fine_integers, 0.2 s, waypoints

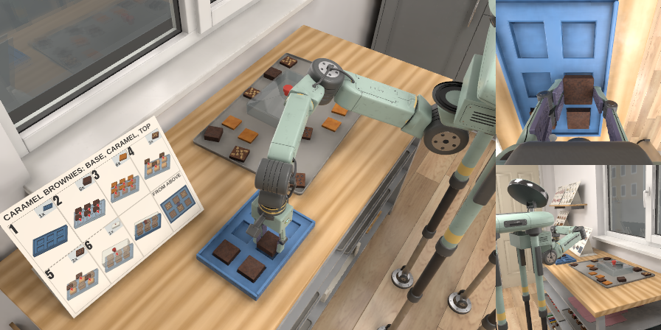R 545 446 52, 0 0 -100, -98 21 0, 49. Base. Camera 340 1008 989, 29 -61 -74, -90 -43 0
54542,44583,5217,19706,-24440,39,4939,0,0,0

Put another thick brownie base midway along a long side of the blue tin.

54545,44583,4227,19720,-24441,42,4552,6,1,0
